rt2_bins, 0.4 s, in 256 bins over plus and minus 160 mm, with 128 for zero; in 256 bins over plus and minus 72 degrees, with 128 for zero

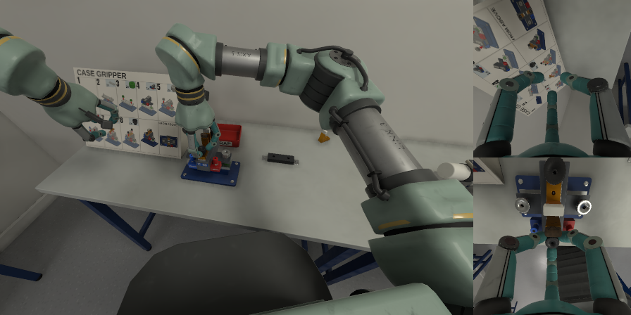R 473 36 159, 0 1 -100, -73 -68 0, 23, tips 0 -19 145, 17 10 146, -17 9 146. L 546 295 219, 55 7 -83, -84 12 -54, 32, tips 0 24 147, 21 -12 147, -21 -12 147. Base. Camera 105 -10 495, 68 -10 -72, -15 -99 0

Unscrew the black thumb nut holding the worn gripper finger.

0 128 128 128 128 128 96 214 128 128 128 128 128 128 128 128 128 128 128 128 128 128 128 198 128 128 128 128 128 128 128 128 128 128 128 128
